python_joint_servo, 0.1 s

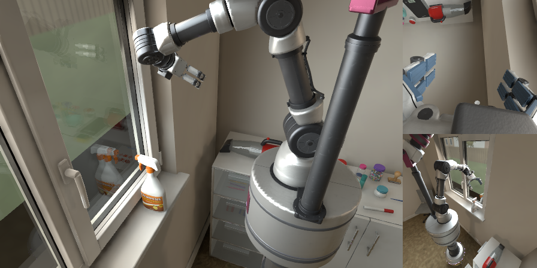R joints -15 16 97 -50 91 -45, 448 -90 1546, -5 -81 -58, 95 -22 23, 120. Torso joints 373. Camera 83 748 1905, 29 -78 -55, -94 -35 0
arm.servo_j([-0.268, 0.276, 1.688, -0.877, 1.592, -0.780])
arm.gripper.move(0.120)
torso.move(0.373)

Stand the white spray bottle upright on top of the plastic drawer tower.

arm.servo_j([-0.252, 0.273, 1.691, -0.852, 1.558, -0.768])
